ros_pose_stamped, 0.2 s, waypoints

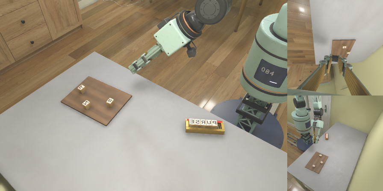R 625 -388 170, 28 -60 -75, 96 12 25, 25. Base. Camera 1120 47 730, -52 -43 -74, -62 78 -2
pose: {position: {x: 0.6247, y: -0.3878, z: 0.1704}, orientation: {x: 0.650, y: 0.673, z: -0.129, w: 0.329}}
gripper: {position: 0.0246}
base: {forward: 0.0000, left: 0.0000, turn_left: 0.000}

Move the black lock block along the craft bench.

pose: {position: {x: 0.6341, y: -0.3804, z: 0.1664}, orientation: {x: 0.538, y: 0.772, z: -0.151, w: 0.303}}
gripper: {position: 0.0119}
base: {forward: -0.0002, left: 0.0001, turn_left: 0.000}
